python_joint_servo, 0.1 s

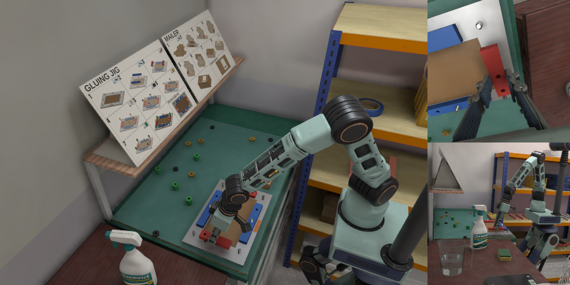R joints -52 28 -23 114 5 26 30, 476 240 80, 28 0 -96, 2 100 1, 29. Torso joints 367. Base. Camera 186 829 1010, 34 -71 -62, -91 -41 -3
arm.servo_j([-0.909, 0.494, -0.399, 1.994, 0.081, 0.449, 0.525])
arm.gripper.move(0.029)
torso.move(0.367)
base.move(0.000, 0.000, 0.000)

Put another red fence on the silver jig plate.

arm.servo_j([-0.896, 0.527, -0.383, 1.999, 0.092, 0.410, 0.521])
arm.gripper.move(0.001)
